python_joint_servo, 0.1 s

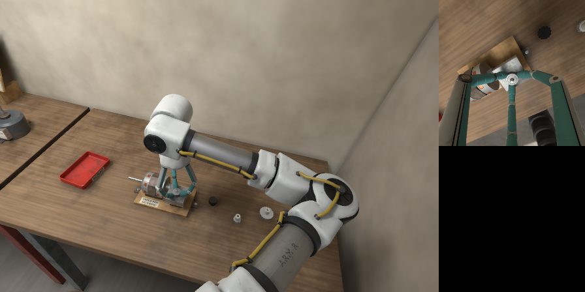R joints 94 37 -78 128 93 -100 -118, 486 -62 77, 0 0 -100, -87 -48 0, 20, tips 0 -16 199, 15 10 200, -14 8 199. Torso joints 238. Base. Camera 69 -238 703, 72 11 -68, 23 -97 9
arm.servo_j([1.648, 0.654, -1.360, 2.238, 1.630, -1.738, -2.064])
arm.gripper.move(0.020)
arm.move_thumb(0.000, -0.016, 0.199)
arm.move_index(0.015, 0.010, 0.200)
arm.move_middle(-0.014, 0.008, 0.199)
torso.move(0.238)
base.move(0.000, 0.000, 0.000)

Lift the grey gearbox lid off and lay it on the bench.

arm.servo_j([1.675, 0.650, -1.336, 2.231, 1.669, -1.756, -2.060])
arm.gripper.move(0.005)
arm.move_thumb(0.000, -0.005, 0.196)
arm.move_index(0.001, 0.000, 0.194)
arm.move_middle(-0.001, 0.000, 0.194)
